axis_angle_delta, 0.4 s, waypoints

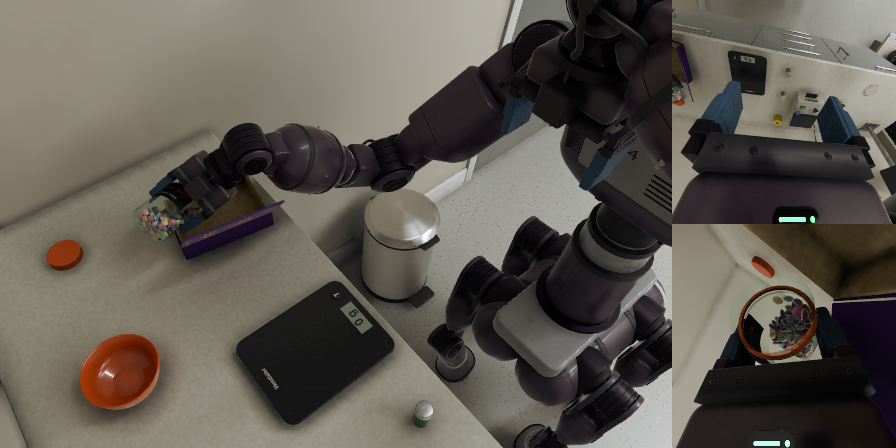R 752 -491 108, 79 -27 -54, -17 75 -63, 71. L 459 -23 442, 0 0 -100, 0 100 0, 94. Camera 898 163 841, -38 -48 -79, -79 61 0

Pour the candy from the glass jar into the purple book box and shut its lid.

right position: -0.5 -0.6 0.2; rotation: 0.38 -0.86 -0.34 12.0; gripper: 5.5
left position: 0.0 0.0 0.0
